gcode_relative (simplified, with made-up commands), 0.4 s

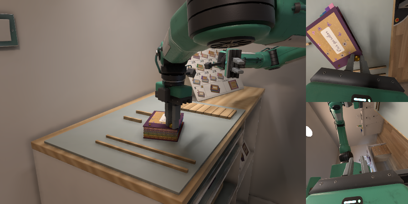R 375 59 205, -58 81 0, 0 0 -100, 22. L 463 365 64, 0 1 -100, -97 26 0, 18. Base. Camera 94 936 335, 59 -76 -29, -79 -61 0

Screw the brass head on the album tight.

T2 G91 G1 X-0.1 Y0.0 Z0.0 A-0.1 B0.0 C-47.3 S10.0
